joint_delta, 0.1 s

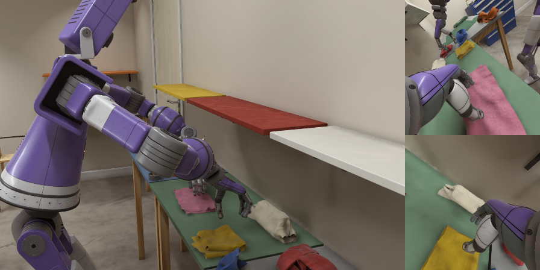R joints 74 57 -87 113 25 -59 74, 470 -204 89, 0 0 -100, 100 0 0, 55, tips 15 12 124, 21 81 126, 4 82 125, -13 82 121. L joints 87 45 -103 81 121 -44 -79, 453 152 50, 0 0 -100, 3 100 0, 67, tips 15 -6 124, 21 -88 125, 4 -88 125, -13 -89 121. Torso joints 491. Base. Camera 17 -1287 605, 31 93 -22, 95 -32 -2

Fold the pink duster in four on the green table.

R500500500500500500500501t500500500i500500500m500500500r500500501 L482491510475507488466499t500500500i500501500m500501500r500500500 B500500500
